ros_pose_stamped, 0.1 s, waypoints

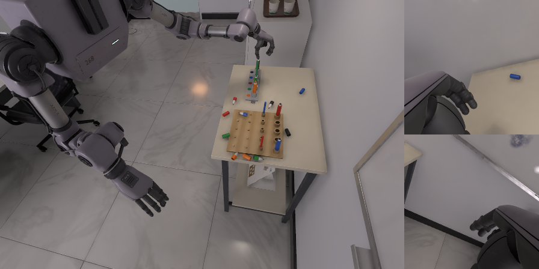R 380 -280 208, 0 0 -100, 100 0 0, 96, tips 15 -12 123, 26 105 124, 5 106 125, -16 106 122, -40 102 103. L 473 595 221, 0 0 -100, -64 -76 -1, 46, tips 15 -16 124, 23 -77 125, 5 -77 125, -11 -40 66, -27 -38 59. Base. Camera 726 -431 849, -36 52 -77, 88 46 -10
right_pose: {position: {x: 0.3797, y: -0.2801, z: 0.2080}, orientation: {x: 0.708, y: 0.707, z: -0.001, w: 0.001}}
right_gripper: {position: 0.0960}
right_thumb: {thumb_x: 0.0150, thumb_y: -0.0121, thumb_z: 0.1231}
right_index: {index_x: 0.0259, index_y: 0.1054, index_z: 0.1244}
right_middle: {middle_x: 0.0050, middle_y: 0.1063, middle_z: 0.1253}
right_ring: {ring_x: -0.0161, ring_y: 0.1062, ring_z: 0.1217}
right_little: {little_x: -0.0397, little_y: 0.1020, little_z: 0.1032}
left_pose: {position: {x: 0.4727, y: 0.5946, z: 0.2210}, orientation: {x: -0.939, y: 0.343, z: -0.001, w: 0.003}}
left_gripper: {position: 0.0462}
left_thumb: {thumb_x: 0.0153, thumb_y: -0.0162, thumb_z: 0.1241}
left_index: {index_x: 0.0232, index_y: -0.0774, index_z: 0.1251}
left_middle: {middle_x: 0.0050, middle_y: -0.0775, middle_z: 0.1251}
left_ring: {ring_x: -0.0113, ring_y: -0.0400, ring_z: 0.0659}
left_little: {little_x: -0.0271, little_y: -0.0379, little_z: 0.0594}
base: {forward: 0.0000, left: 0.0000, turn_left: 0.000}

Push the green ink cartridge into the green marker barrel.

right_pose: {position: {x: 0.3795, y: -0.2803, z: 0.2084}, orientation: {x: 0.709, y: 0.705, z: 0.000, w: -0.001}}
left_pose: {position: {x: 0.4773, y: 0.5858, z: 0.2130}, orientation: {x: -0.939, y: 0.343, z: -0.001, w: 0.004}}
left_gripper: {position: 0.0476}
left_thumb: {thumb_x: 0.0153, thumb_y: -0.0163, thumb_z: 0.1241}
left_middle: {middle_x: 0.0050, middle_y: -0.0769, middle_z: 0.1250}
left_ring: {ring_x: -0.0115, ring_y: -0.0405, ring_z: 0.0656}
left_little: {little_x: -0.0271, little_y: -0.0378, little_z: 0.0595}
base: {forward: 0.0000, left: -0.0002, turn_left: 0.000}
